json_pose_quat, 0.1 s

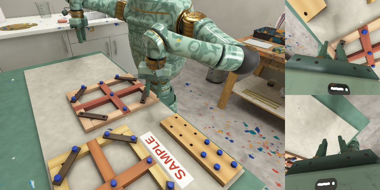R 386 -278 140, 0 -1 -100, -84 -55 0, 36. L 436 296 79, 0 -1 -100, 55 -84 1, 29. Base. Camera 839 612 454, -59 -54 -60, -68 73 1
{"right": {"position": [0.386, -0.278, 0.140], "rotation": [0.001, 0.879, -0.476, 0.003], "gripper": 0.036}, "left": {"position": [0.436, 0.296, 0.079], "rotation": [0.003, 0.958, 0.286, 0.001], "gripper": 0.029}, "base": [0.000, 0.000, 0.000]}

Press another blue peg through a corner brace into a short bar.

{"right": {"rotation": [0.001, 0.879, -0.477, 0.003]}, "left": {"position": [0.442, 0.348, 0.079], "rotation": [0.001, 0.958, 0.287, 0.002]}}
